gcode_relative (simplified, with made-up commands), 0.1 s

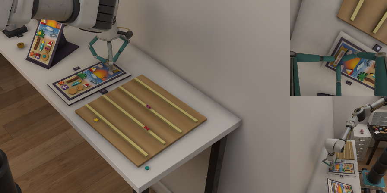R 553 175 8, 0 3 -100, -100 -5 0, 25, tips 0 -19 167, 16 9 167, -17 10 167. Base. Camera -70 -912 925, 45 62 -65, 81 -59 0

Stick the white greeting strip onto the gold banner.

G91 G1 X1.1 Y2.3 Z-1.6 A0.7 B0.0 C0.0 S26.0
